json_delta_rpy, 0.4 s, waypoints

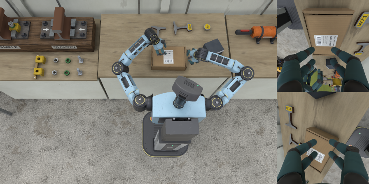R 449 -131 177, 36 12 -93, -88 -30 -38, 30, tips 19 -23 131, 19 23 131, -19 23 131, -19 -23 131. L 490 75 203, -3 -42 -91, 100 -2 -3, 41, tips 19 29 131, 19 -28 131, -19 -28 131, -19 28 131. Base. Camera -330 225 1789, 30 1 -95, 1 -100 -1

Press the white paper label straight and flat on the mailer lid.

{"done": true}
